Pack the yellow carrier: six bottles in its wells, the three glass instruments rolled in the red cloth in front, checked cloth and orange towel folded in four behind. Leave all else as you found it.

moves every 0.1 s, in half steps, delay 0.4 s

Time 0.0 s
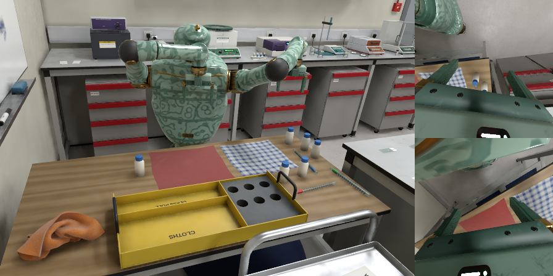C526 R498618581500600500600500498110e429560556 L611611614500600499600500497110e576570553

hold
B501499501
B504497505
B508494511
B511491517
R500500500 B515489521
B518487525
L500498500 B521485529
B523483532
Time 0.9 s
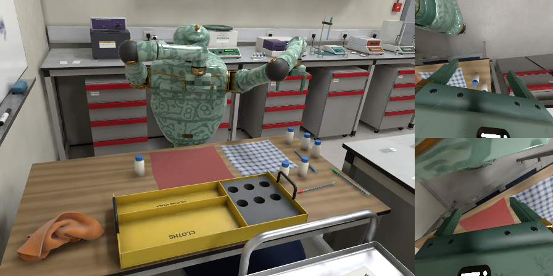C526 R498618579500600500600500500110e429560553 L610611614500600499600500499110e576570553

R498498501 B525481534
B526481536
B527481537
B526481536
B525482535
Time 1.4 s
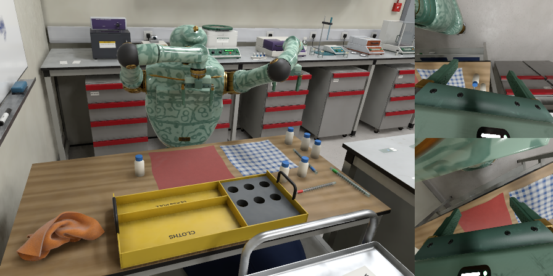C526 R497618570500600500599500510110e432560539 L606611617500600499600500510110e578570552

B524483533
B522484530
B519486526
B516488522
B512490518
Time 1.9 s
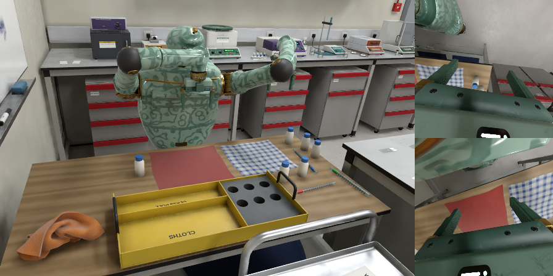C526 R498618558500600500597500523110e437560518 L599611619500600499597500523110e580570551

B508493513
L499500502 B505497507
hold
hold
hold
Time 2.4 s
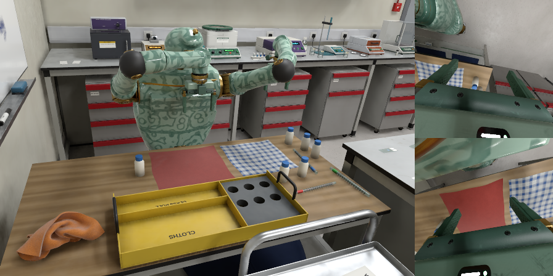C526 R499618551500600500595500531110e442560505 L595611620500600499595500531110e582570551

hold
hold
hold
R490500494501508498500
R480500487505516497496
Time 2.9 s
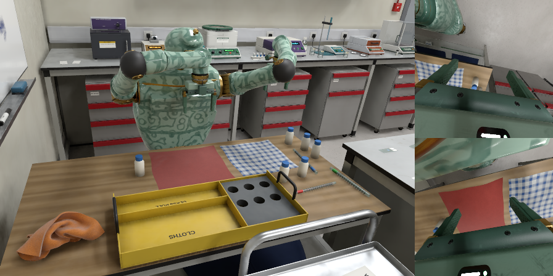C526 R500618550500600500595500532110e443560503 L594611620500600499595500532110e582570551

R467502478509524494500
R462502473509530494497
R461502471509532494500
R462500473511532493500
R462500473511532493500
R461502471509534494495
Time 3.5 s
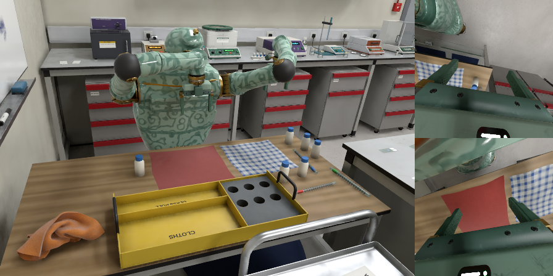C526 R496619547503600504597496522106e437562500 L595611620500600499595500532110e582570551

R461502471509532494500
R462500473511532493500
R461500471511532493500
R461502471509532494495
R461502471509532494500
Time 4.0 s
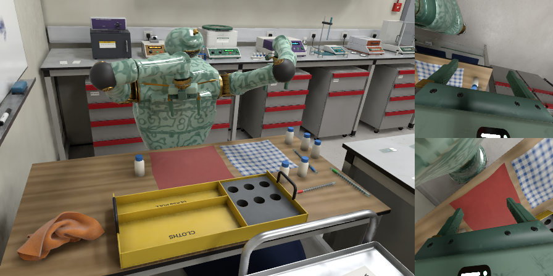C526 R486619539512599510599489491098e419569493 L595611620500600499595500532110e583570551

R461500471509532494497
R463500470509532494500
R463500470511532493500
R461500471511532493500
R461500469509532494495
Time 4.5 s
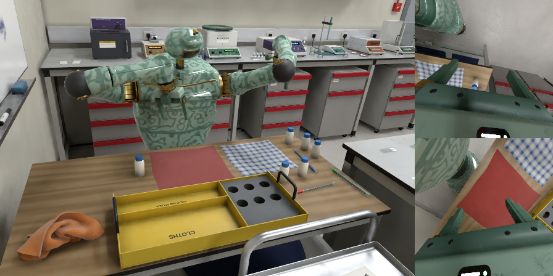C526 R476619531522596514591485462093e398577492 L595611620500600499595500532110e582570551

R463500470509532494500
R463500470509532494500
R461502469511532493500
R461502469511532493495
R463500468509532494500
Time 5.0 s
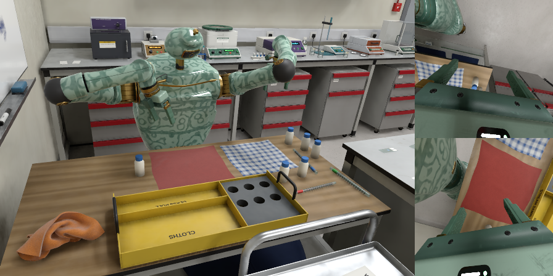C526 R466619523533593515574484435085e378585498 L594611620500600499595500532110e582570551

R463500468509532494500
R463500468511532493500
R463500468511532493495
R463500468509532494500
R463498468509532494500
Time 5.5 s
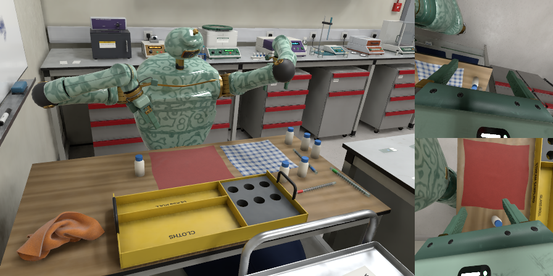C526 R456620514543589512551487415080e362592509 L594611620500600499595500532110e582570551

R460498467509532494500
R462500466509532494496
R468500471509528494500
R474500478507524496500
R479500485505516497500
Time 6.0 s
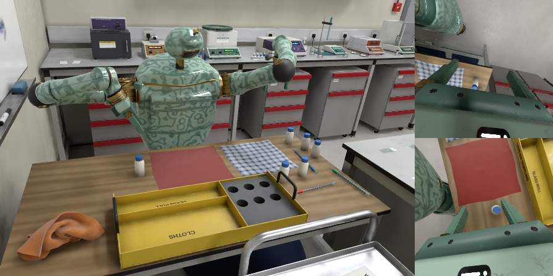C526 R446620505552585506523493403075e351597522 L595611620500600499595500532110e582570551

R487500489503512497500
R493500496
hold
hold
R500498500
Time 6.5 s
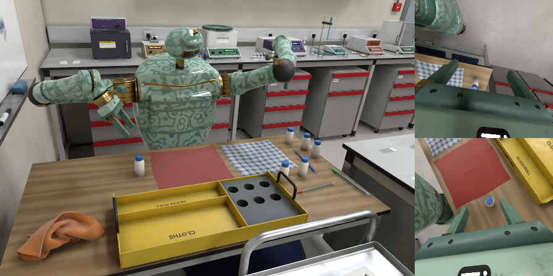C526 R438620498557582500500500400071e346599532 L594611620500600499595500532110e582570551

hold
L497498503
L492494508502500501500e504504501
L486490516504498501500e514512505
L479484522509498502500e519518509
L470480528511498503500e524522514
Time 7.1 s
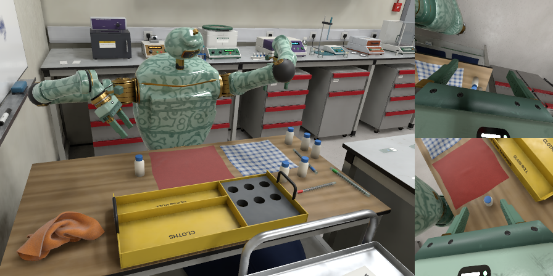C526 R437620497557582499497500400071e346600533 L594611620500600499595500532110e582570551

L461472531513498503500e527526516
L453466533518496504500e534534518
L446460531520494505500e537538523
L443454525522494507500e539540531
L436450517526494506500e544548540
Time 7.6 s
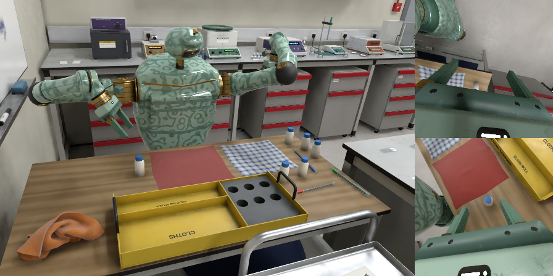C526 R437620497557582499497500400071e346600533 L589608625499600506594499533110e586574552

L434446507530494505500e544552542
L434444494533494506500e542550551
L435444482537492507500e540550560
L438450469541492508500e540554566
L445458456544494509500e536548573
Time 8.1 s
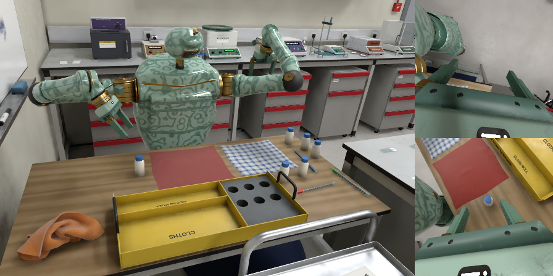C526 R437620497557582499497500400071e346600533 L574596631495596527593495537110e596583560

L453464448549494512500e529542579
L461474444552494515500e527540588
L468486440554488517500e521532596
L469496430553466511500e514514610
L462514409535420485500e508494616
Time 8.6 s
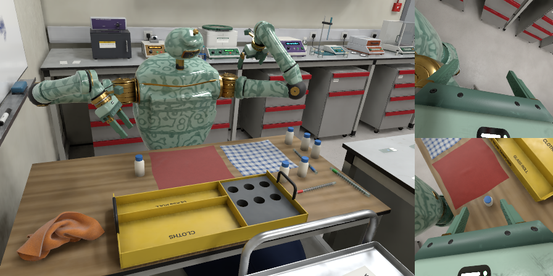C526 R437620497557582499497500400071e346600533 L558583624488579560591486538110e606596575

L463544390514386451500e500486595
L473572375503378431500e498488563
L491590364497384426500e499492535
L509598359494388429500e497492519
L527596359492392436500e499496513
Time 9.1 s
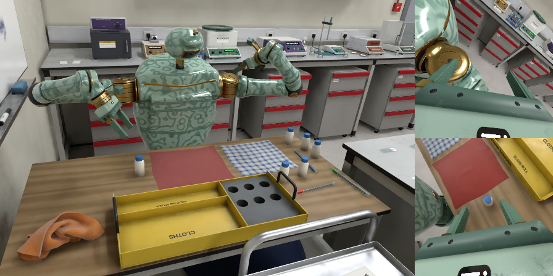C526 R437620497557582499497500400071e346600533 L549583604457550575571468563110e611602601

L545586362488394445500e499498511
L558572367483398453500e500500508
L569558375477404459500e498498509
L575542385472410466500e498498509
L578526397470416473500e500500508
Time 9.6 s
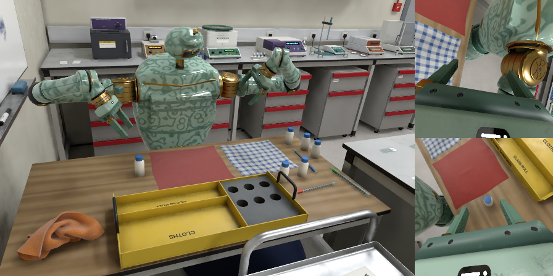C526 R437620497557582498497500400071e346599533 L550606568449584519462458583110e610600610

L577514407467424478500e500500506
L572502419466432482500e500500506
L565492431465442486500e502496506
L559488441464450491500
L550484448467458492500
